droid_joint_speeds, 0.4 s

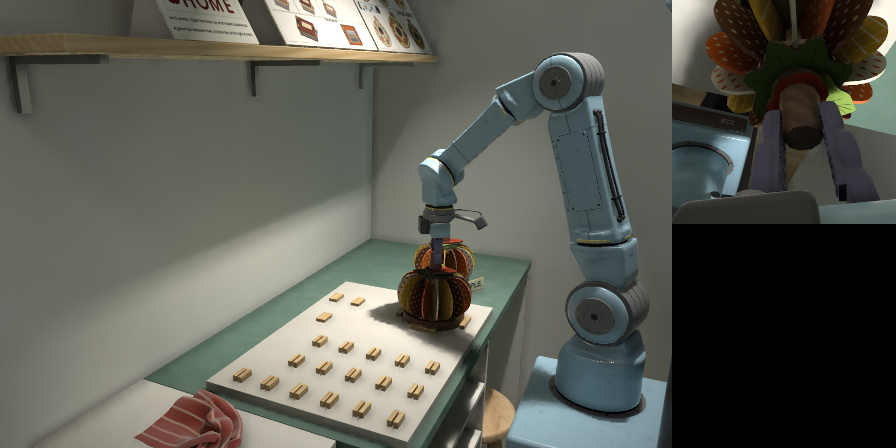R joints 16 11 -2 123 -14 55 -63, 415 -117 171, -1 0 -100, 49 -87 0, 23. Torso joints 454. Base. Camera 47 1084 581, 45 -86 -26, -89 -46 0

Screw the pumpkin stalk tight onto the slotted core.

[-0.26, 0.05, -0.27, -0.06, 0.07, 0.03, 1.86, 0.82, 0.000, 0.000, 0.000, 0.000]
